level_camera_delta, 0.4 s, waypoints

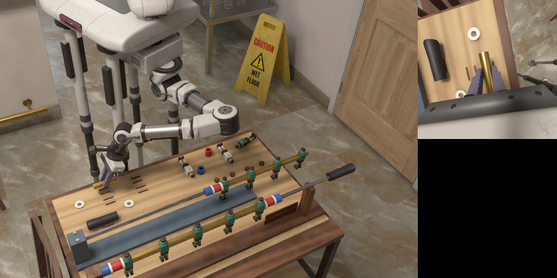R -339 1299 1162, -37 91 -20, -47 0 88, 20. Base. Camera 1371, 3 68 74, 100 -4 0

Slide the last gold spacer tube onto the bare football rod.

R612420518497502499480 B500500500
